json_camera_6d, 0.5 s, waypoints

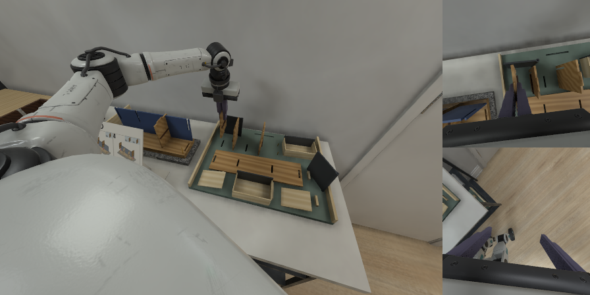R 455 279 65, 0 71 71, 37 65 -66, 128. L 8 -135 694, 7 51 86, 96 19 -19, 5. Base. Head 43 45. Camera 1364, 0 -71 -71
{"right": {"position": [0.455, 0.279, 0.065], "rotation": [0.927, -0.263, 0.265, 0.374, 0.655, -0.657], "gripper": 0.128}, "left": {"position": [0.008, -0.135, 0.694], "rotation": [0.254, -0.842, 0.475, 0.965, 0.185, -0.187], "gripper": 0.005}, "base": [0.000, 0.000, 0.000], "head": [0.751, 0.784]}

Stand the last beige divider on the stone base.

{"right": {"position": [0.455, 0.279, 0.065], "rotation": [0.927, -0.264, 0.265, 0.374, 0.655, -0.656], "gripper": 0.128}, "left": {"position": [-0.014, -0.225, 0.612], "rotation": [0.255, -0.841, 0.476, 0.965, 0.187, -0.187], "gripper": 0.000}, "base": [0.000, 0.000, 0.000], "head": [0.749, 0.784]}
